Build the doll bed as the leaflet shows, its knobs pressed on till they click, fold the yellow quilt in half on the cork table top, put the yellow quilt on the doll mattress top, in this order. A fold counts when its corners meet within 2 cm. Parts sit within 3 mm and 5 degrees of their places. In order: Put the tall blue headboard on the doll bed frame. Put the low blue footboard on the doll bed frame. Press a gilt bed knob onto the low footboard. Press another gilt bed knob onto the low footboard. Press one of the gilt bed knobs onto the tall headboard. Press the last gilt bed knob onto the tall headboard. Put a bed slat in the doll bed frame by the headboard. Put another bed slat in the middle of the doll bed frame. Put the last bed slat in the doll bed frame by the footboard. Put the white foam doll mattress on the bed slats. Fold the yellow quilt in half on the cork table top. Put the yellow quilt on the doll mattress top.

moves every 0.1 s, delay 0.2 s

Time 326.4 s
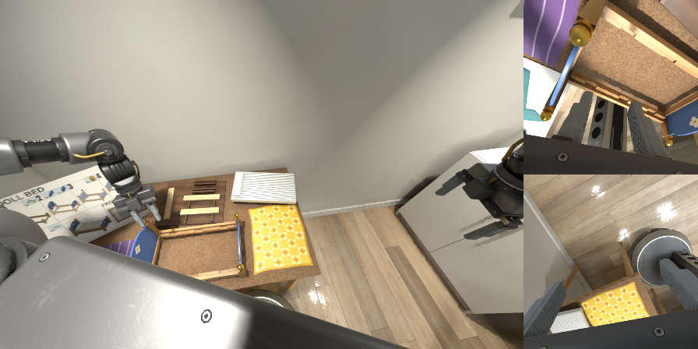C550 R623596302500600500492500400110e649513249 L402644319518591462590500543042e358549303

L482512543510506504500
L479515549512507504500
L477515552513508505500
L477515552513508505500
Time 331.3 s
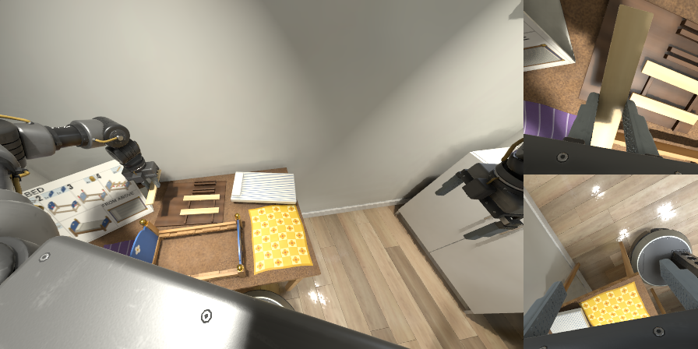C550 R623597302500600500492500400110e649513249 L382652364500600501598500519029e367550314

L520500447
L521501448499502499500
L521501448
L521500447499502500500
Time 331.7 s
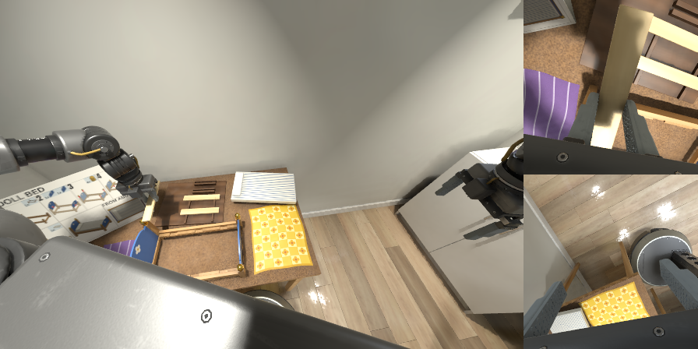C550 R623597302500600500492500400110e649513250 L391648342500600501598500518029e358549302

L521500447
L521502448499501500500
L520508449499501499500
L518517454
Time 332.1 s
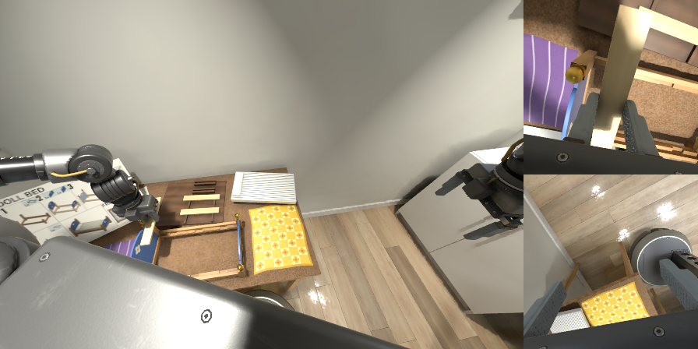C550 R623597302500600500492500400110e649513250 L400648320500600501599500515029e354550294

L513532466500501500500
L508545479500501500500
L503552490
L501553497
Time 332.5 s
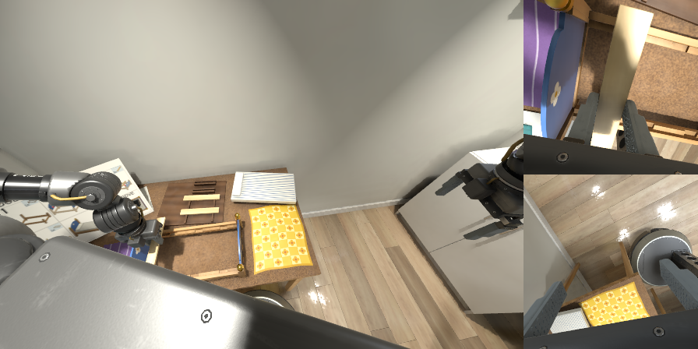C550 R623597303500600500492500400110e649513250 L406658303499600500599501514029e354554294

L500544500
L499533501
L499517501
L500506500
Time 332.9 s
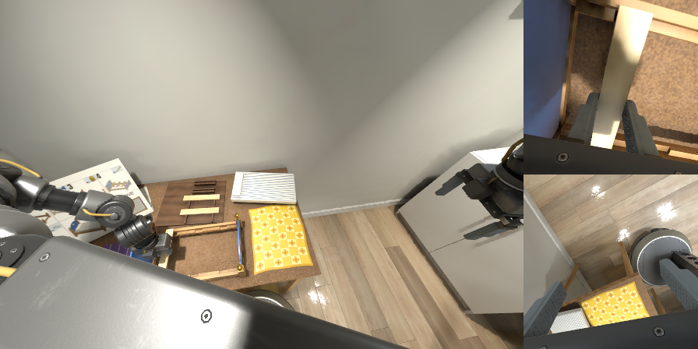C550 R623597302500600500492500400110e649513249 L407678301500600500599500514029e360563301

hold
hold
L500506501
L499511500
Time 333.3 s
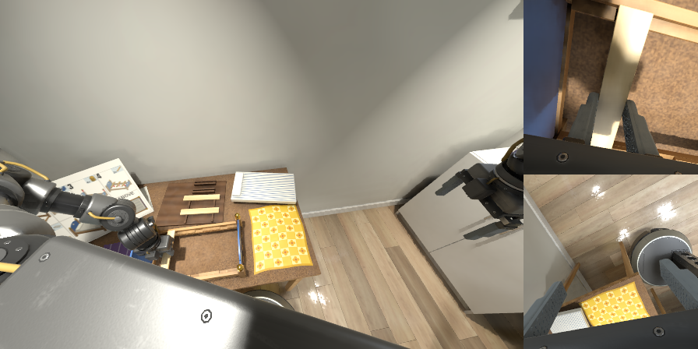C550 R623597302500600500492500400110e649513249 L407681302500600500599500514029e361566303

L499512500
L500509500
L500507500
L500506500
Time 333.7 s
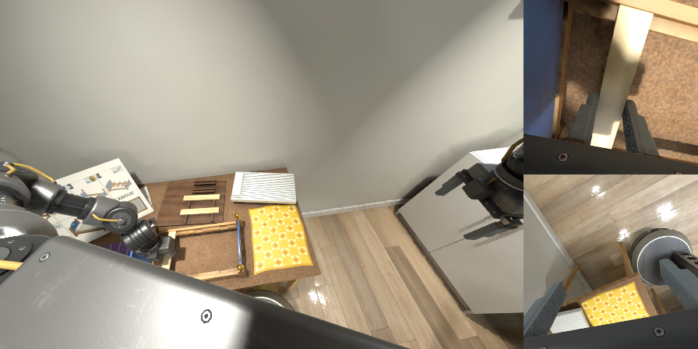C550 R623597302500600500492500400110e649513249 L406685302500600500599500514029e362568303

hold
hold
hold
L500500500499500500515
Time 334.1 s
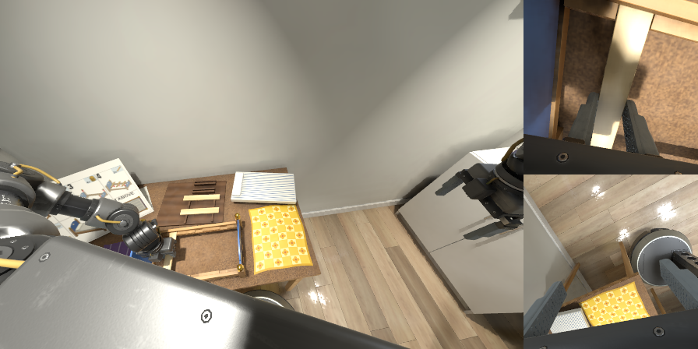C550 R623597302500600500492500400110e649513249 L406687302500600500599500514029e363570304

hold
L500500500500500500500
hold
hold
hold
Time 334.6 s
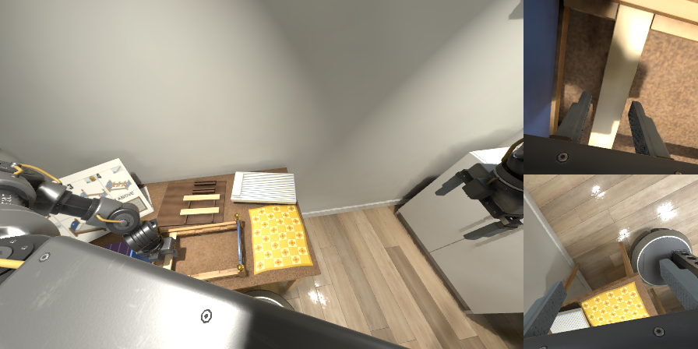C550 R623597302500600500492500400110e649513249 L406687302500600500599500514044e363569304

L500484499
L500468501
L502457508500496500500
L503457516500490500493
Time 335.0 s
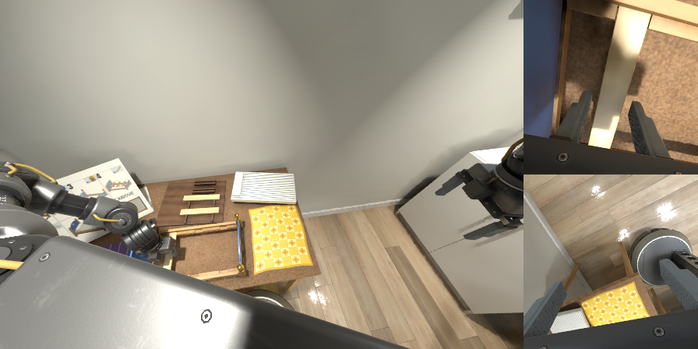C550 R623597302500600500492500400110e649513249 L407684301500600500599500514044e362568303

L505468525500485500500
L506482531500482500500
L507494534499481501500
L507499535499481501500
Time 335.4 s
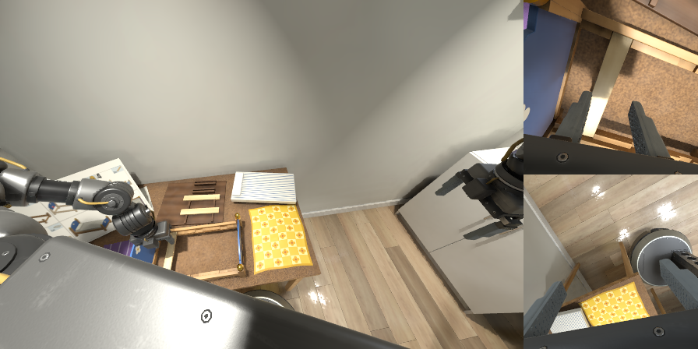C550 R623597303500600500492500400110e649513250 L408667309501600500596499529044e358560301

L508500534500481500500
L507500533501481500500
L507499533501481500500
L507499533500481500500e515499519
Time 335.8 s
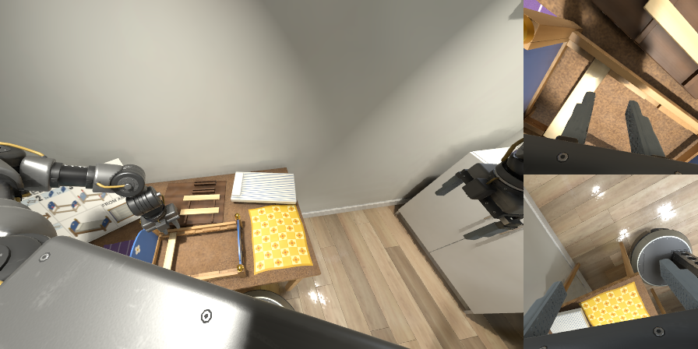C550 R623597302500600500492500400110e649513249 L411667323500600500584500554037e363560308

L507500534500481500500
L507500534500481500500
L507500533500480500500
L507500533500481500500
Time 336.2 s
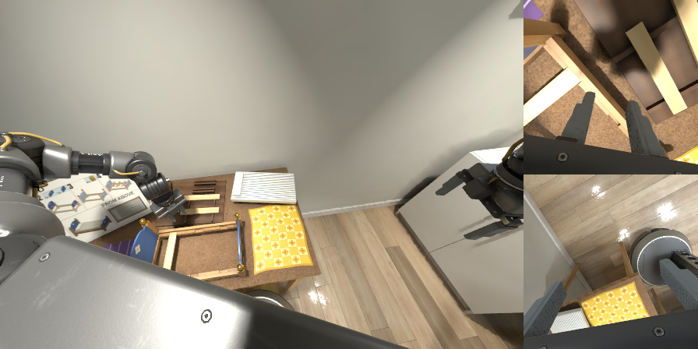C550 R623596302500600500492500400110e649513249 L414666337500600500566500575037e369560315

L506500532500481500500
L507499533500481500500
L507500533500481501500
L507500534501481501500e521502517
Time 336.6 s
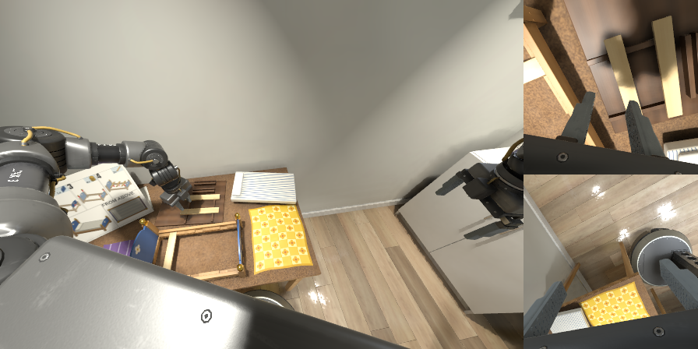C550 R623596302500600500492500400110e649513249 L417666351501600499543500590037e375561322

L507500533501481500500e520500516
L507501533501481500500e521503515
L507509532500481500500
L506517529500483500500
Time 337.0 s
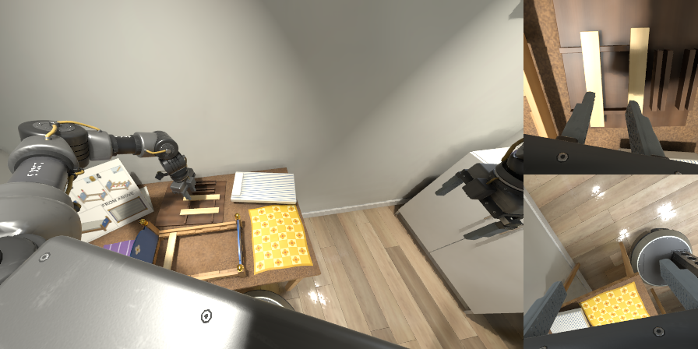C550 R623596302500600500492500400110e649513249 L420666365500600500517500599037e383562328

L504525520500489500500
L502527510501495500500
L500518502
hold
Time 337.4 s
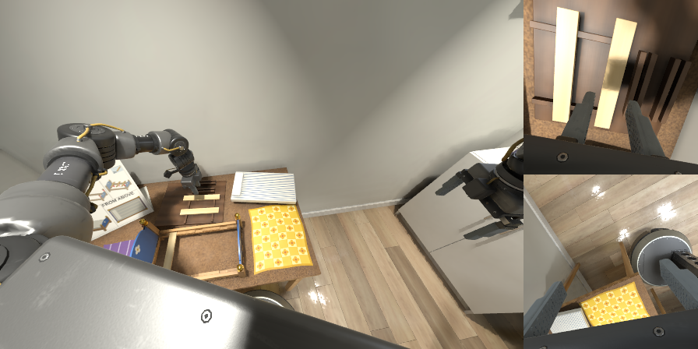C550 R623597302500600500492500400110e649513249 L422674375500600499496501600037e393568333

hold
hold
hold
L500512501
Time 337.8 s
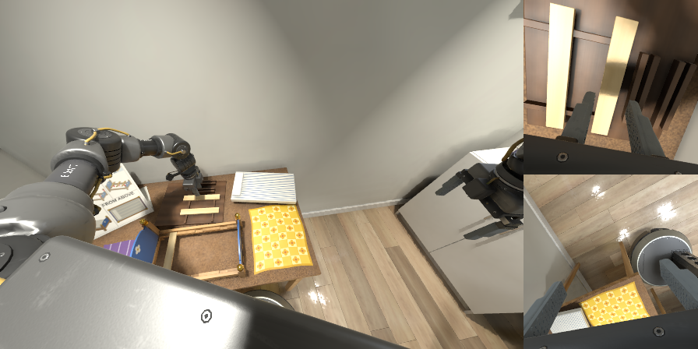C550 R623596302500600500492500400110e649513250 L422677375500600500496500600037e395571334

L500524500500499501500
L500529499
L500526500
L500523500
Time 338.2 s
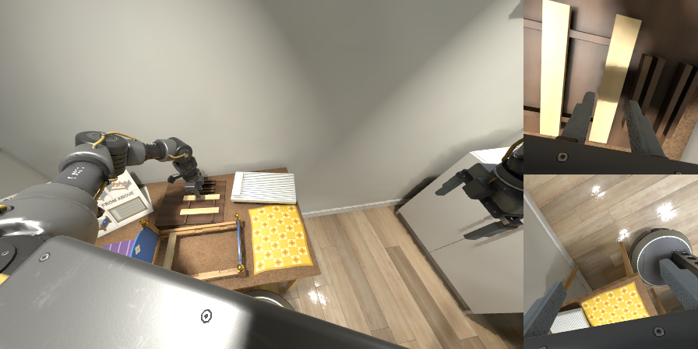C550 R623596302500600500492500400110e649513249 L422684375500600500495500600037e397574334

L501519499
L500511500
hold
hold
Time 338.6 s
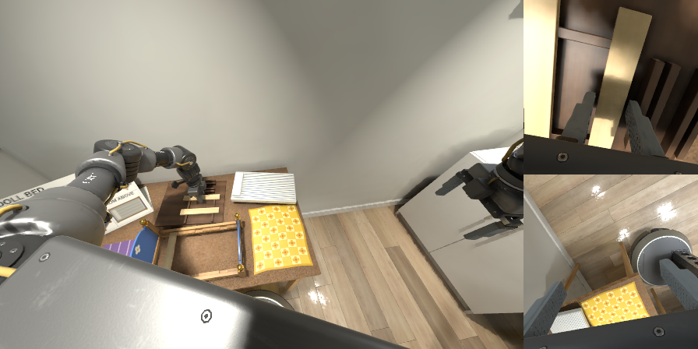C550 R623596302500600500492500400110e649513249 L422693375500600500495500600037e403581334

L500499500500500500463
hold
hold
hold
hold
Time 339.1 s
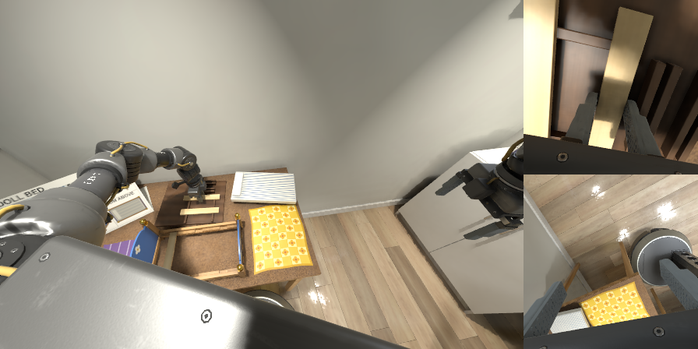C550 R623596302500600500492500400110e649513249 L422693375500600500495500600029e403581334

hold
L500483499
L500467497500502500500
L502461488500508499500e473469498
L504467476500514499500
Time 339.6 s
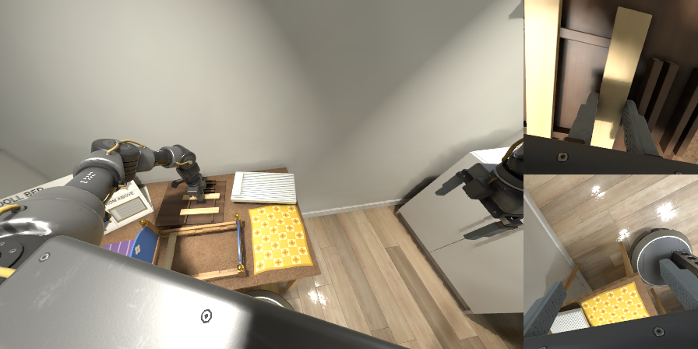C550 R623597302500600500492500400110e649513249 L422688375499600501495499600029e402580333

L505479469500518500500
L505491467499519500500
L506498467499520500500
L506500467499520500500
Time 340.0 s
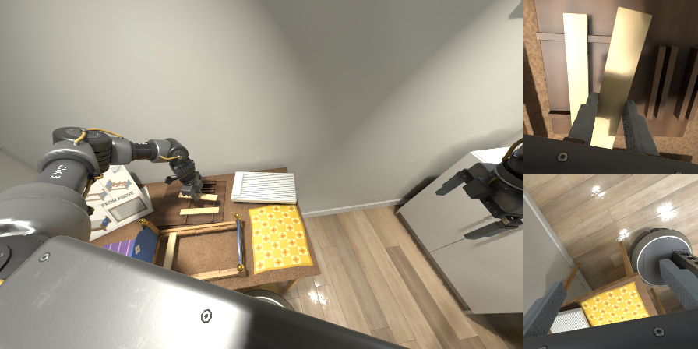C550 R623596303500600500492500400110e649513250 L424677366500600501516499599029e391569332

L506500467499520500500
L505500466499520500500
L505499467500520500500
L506499467500520500500e492497495
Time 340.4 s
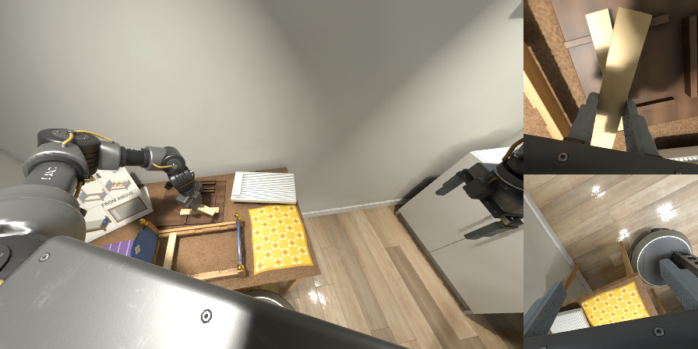C550 R623596302500600500492500400110e649513249 L426677352500600500543500590029e385568328

L506499467500520500500e495499496
L505499468500519500500e495499496
L505500467499520500500
L506499467499520499500
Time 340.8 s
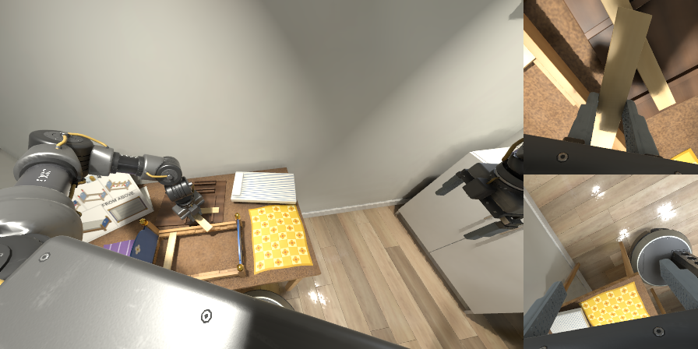C550 R623596302500600500492500400110e649513249 L428676338500600501567500574029e382568326

L506499467499520500500
L506499467500520500500
L506499467500520500500
L505500466500520500500
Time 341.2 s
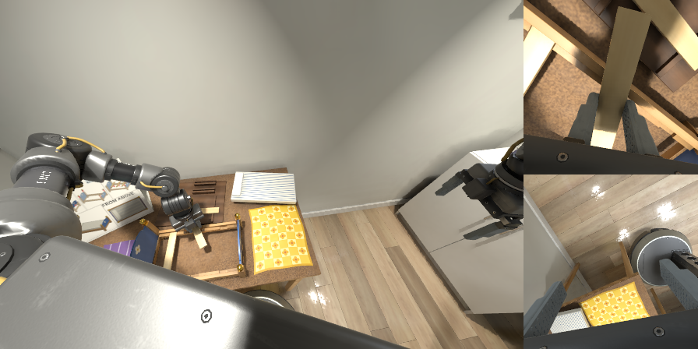C550 R623597302500600500492500400110e649513250 L430676325500600500585500552029e381569325

L505500467500520500500
L505501469500519500500e505508501
L504508476500514500500e506511501
L503515484499509500500e505514499
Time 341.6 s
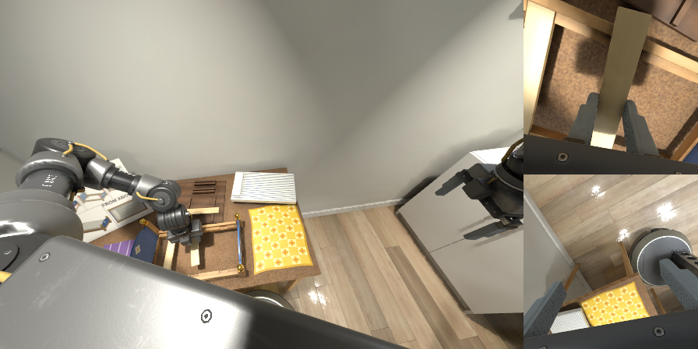C550 R623597302500600500492500400110e649513249 L432676311500600500597500525029e381572324

L501512492499505500500e502510498
L501504498e500503499
Le501499501
hold
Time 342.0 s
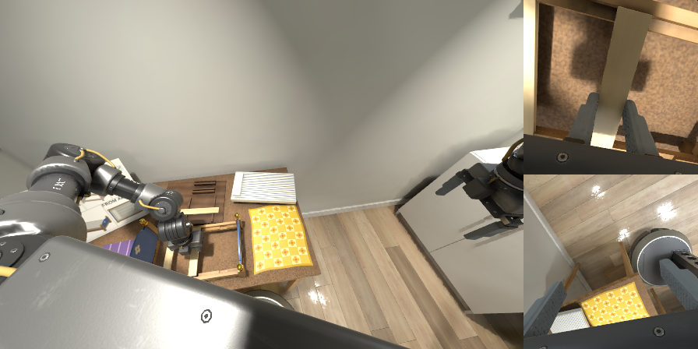C550 R623596302500600500492500400110e649513249 L434680305500600500599500514029e383576324

hold
hold
L500506501
L500512501501500500500
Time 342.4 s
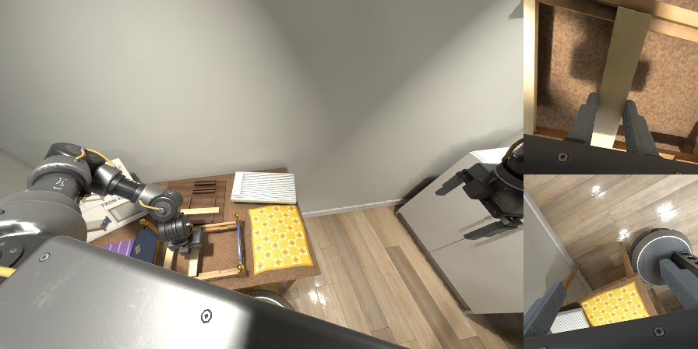C550 R623596302500600500492500400110e649513249 L434680305500600500599500513029e383576324

L499512500
L499509499
L500507500
L500506500
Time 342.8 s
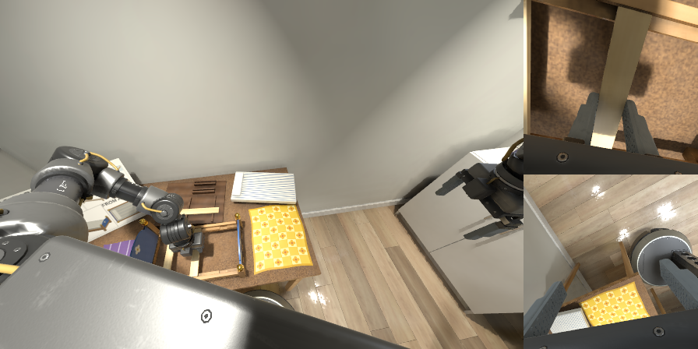C550 R623596302500600500492500400110e649513249 L434684305500600500599500513029e384578323

L500504500
hold
hold
L500496500
L500489500
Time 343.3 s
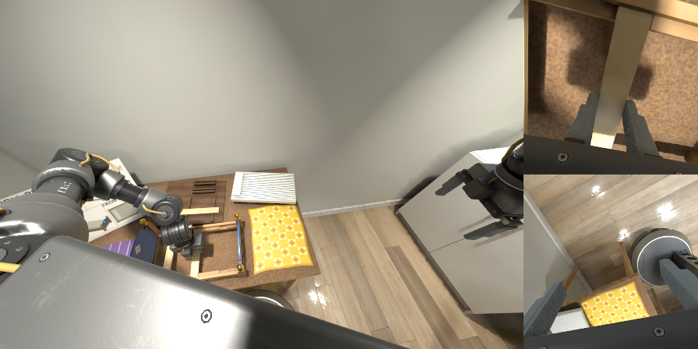C550 R623597303500600500492500400110e649513250 L433685306500600501599500513029e384579323

L500485500
L500485500
L500490499
hold
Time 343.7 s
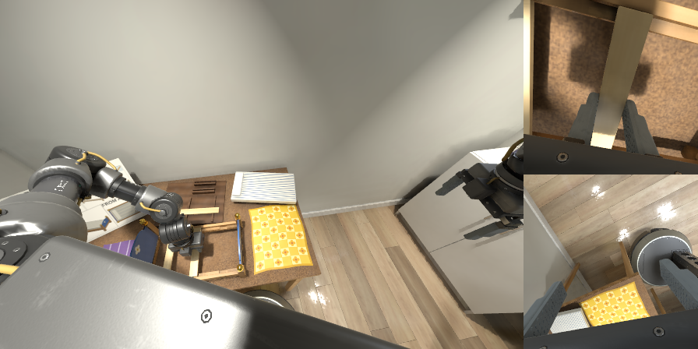C550 R623596302500600500492500400110e649513249 L434682305500600501599500513029e383577323

hold
hold
L501507500499501500500
L501514500
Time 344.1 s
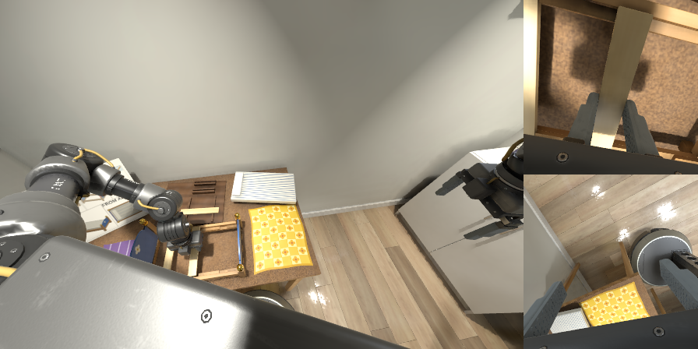C550 R623596302500600500492500400110e649513250 L433679305500600501599500513029e382576324

L501514500
L501510500
L500508500
L500507500
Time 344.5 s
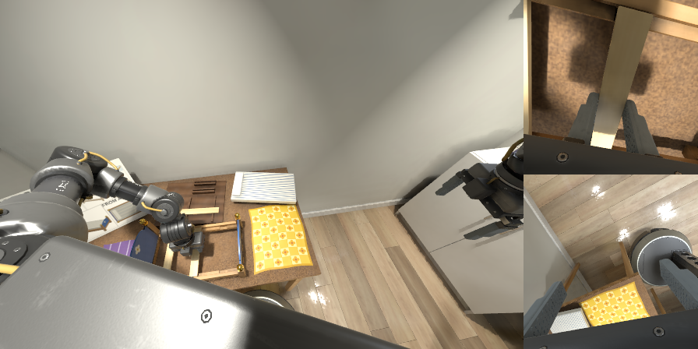C550 R623596302500600500492500400110e649513249 L434684305500600499599500512029e384578323

hold
hold
hold
L499496499
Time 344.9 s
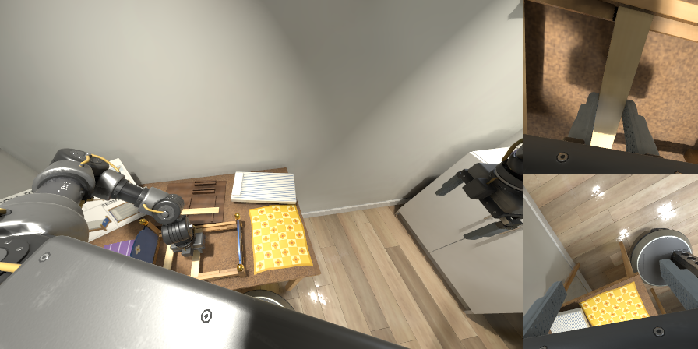C550 R623597303500600500492500400110e649513250 L434686306500600500599500512029e384580323

L499489499
L500484500
L501484500
L501489500
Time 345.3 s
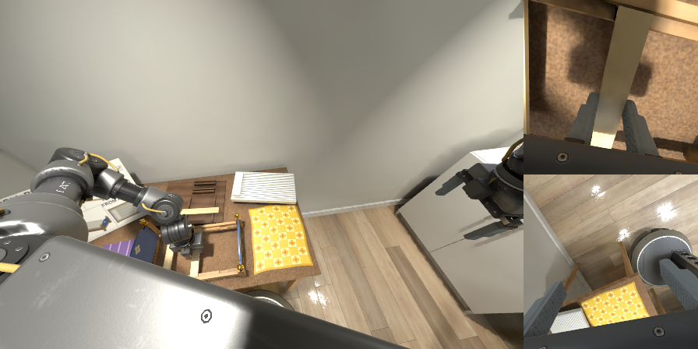C550 R623596302500600500492500400110e649513249 L434684305500600500599500512029e383578323

L500496500
hold
hold
L499507500498500499500e500500500
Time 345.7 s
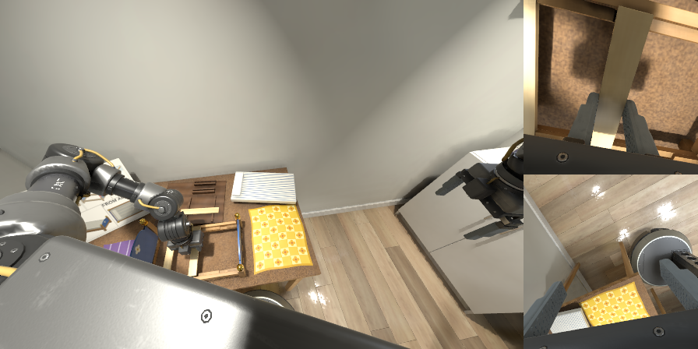C550 R623596302500600500492500400110e649513250 L434679305500600500599500513029e383576324

L498514500497499499500
L498515500
L499511499499500500500
L500509499
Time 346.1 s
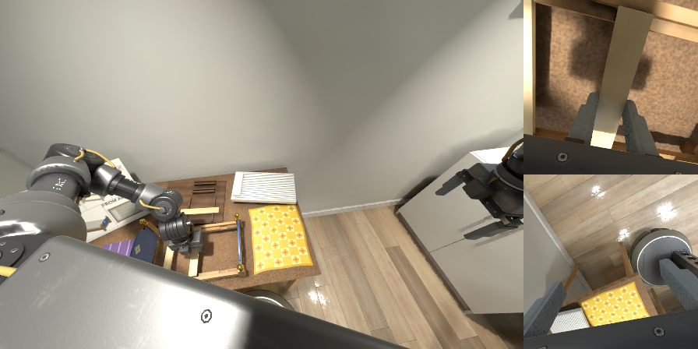C550 R623596302500600500492500400110e649513249 L434681305501600498599500513029e383577323

L499507500
L499505500
hold
hold
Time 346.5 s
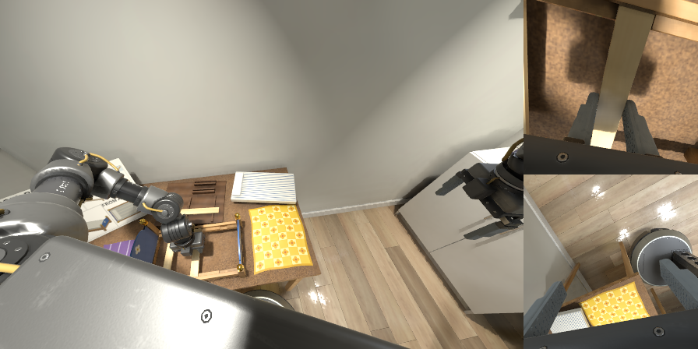C550 R623596302500600500492500400110e649513250 L433686305501600497599500513029e383579323

hold
L499496500
L499488500
L499482500
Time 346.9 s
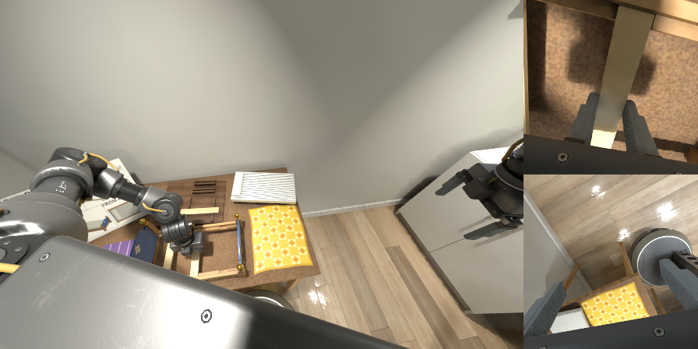C550 R623597303500600500492500400110e649513250 L433686306501600497599500513029e383579323

L500482500
L501488500
hold
L500500500
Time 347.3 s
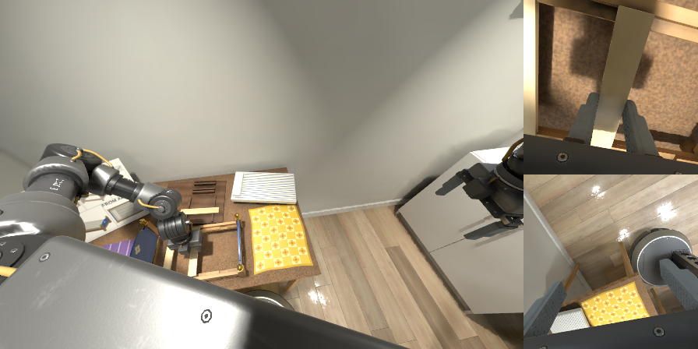C550 R623596302500600500492500400110e649513249 L433680305501600497599500513029e382575323

hold
hold
L500508499498500500500
L500515498497500500500
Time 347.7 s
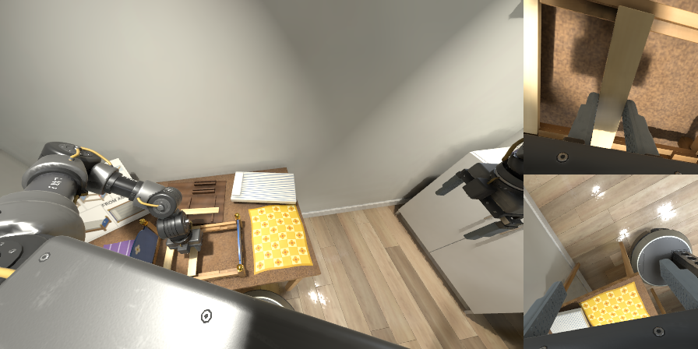C550 R623596302500600500492500400110e649513249 L433679305501600496599500513029e382575323

L500516499
L500512500
L500510500
L500508499
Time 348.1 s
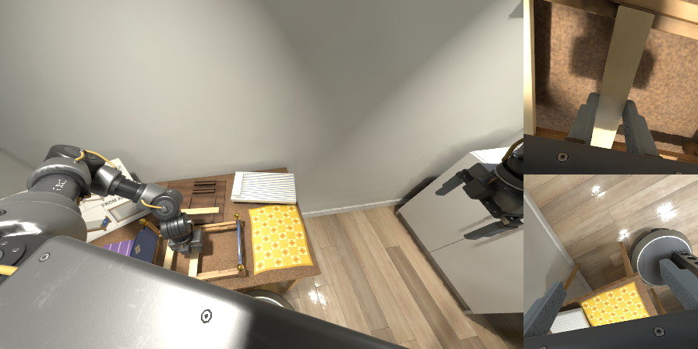C550 R623596302500600500492500400110e649513249 L433683305500600494599500513029e383577323

hold
hold
hold
L500497500
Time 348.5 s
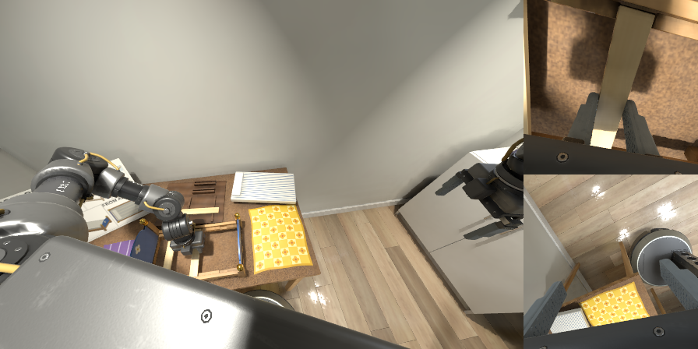C550 R623597303500600500492500400110e649513250 L433685306500600494599501513029e383579324

L500488500e497490502
L499481500e496486503
L500481499
L501489499
